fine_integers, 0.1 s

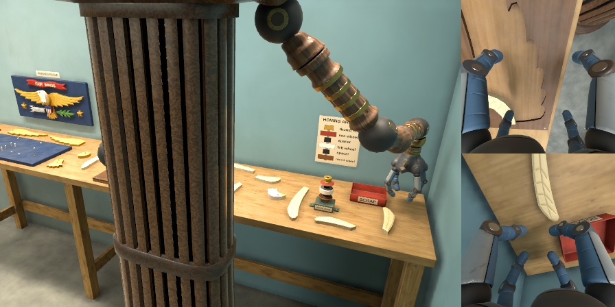R 573 -680 952, 0 0 -100, 88 48 0, 69, tips 0 -45 178, 44 0 178, 0 44 178, -44 0 178. L 354 482 942, 0 0 -100, -64 -77 0, 183, tips 0 100 179, 102 0 179, 0 -102 179, -103 0 179. Base. Camera -899 -510 1664, 85 35 -38, 38 -92 0
57279,-67971,95189,-16018,-27011,11,6920,0,-4502,17827,4405,2,17813,1,4378,17813,-4394,2,17817,35414,48206,94235,-29500,10746,19,18253,0,9973,17889,10240,0,17919,3,-10240,17918,-10261,2,17917,0,0,0

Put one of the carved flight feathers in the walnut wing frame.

56950,-67731,94579,-17817,-25844,4,7155,0,-4608,17871,4604,2,17900,1,4569,17899,-4632,3,17901,36921,45167,94230,-29522,10687,24,16786,0,9374,17890,9145,0,17917,3,-9156,17916,-9171,2,17917,7,-13,0
